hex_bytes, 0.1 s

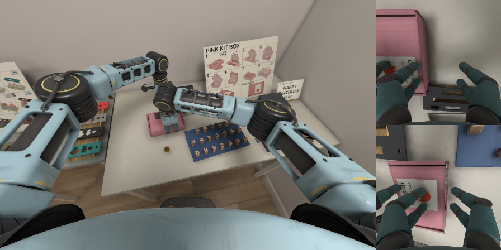R -83 503 345, -6 98 20, 27 21 -94, 46, tips 19 -31 131, 19 31 131, -19 31 131, -19 -31 131. L -117 497 472, 1 100 -2, -27 2 96, 74, tips 18 46 131, 19 -44 131, -19 -45 131, -19 46 131. Base. Head 0 56. Camera 561, 0 83 56, 100 0 0

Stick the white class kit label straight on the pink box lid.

80181181A80080080094D8008008008008008008008008008008008008057BF7FD80080080064B8008008008007F580C800800800800800800800800800800800
